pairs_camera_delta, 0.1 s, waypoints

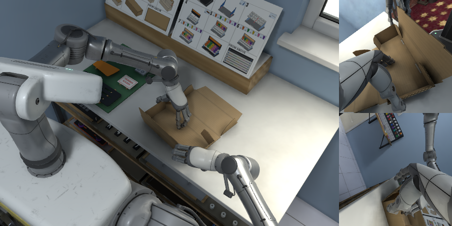R 64 165 1175, -28 9 96, -91 -34 -24, 79, tips 11 3 134, 24 99 136, 6 99 135, -11 99 131. L -4 5 1343, -29 53 80, -70 -69 21, 104, tips 8 18 128, 25 -119 132, 6 -121 131, -11 -121 127. Base. Camera 1854, 1 -64 -77

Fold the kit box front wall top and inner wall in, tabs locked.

R: position x=-11 y=-31 z=+19 rotation rx=-7.1 ry=+6.3 rz=+12.0 grip=-1 thumb thumb_x=+0 thumb_y=+1 thumb_z=+0 index index_x=+0 index_y=-1 index_z=+0 middle middle_x=+0 middle_y=+0 middle_z=+0 ring ring_x=+0 ring_y=-1 ring_z=+1 | L: position x=-4 y=+4 z=+9 rotation rx=+1.0 ry=-1.5 rz=+0.9 thumb thumb_x=+0 thumb_y=+1 thumb_z=+0 index index_x=+0 index_y=-4 index_z=-3 middle middle_x=-4 middle_y=+3 middle_z=+3 | base forward=+0 left=+0 turn_left=+0.0
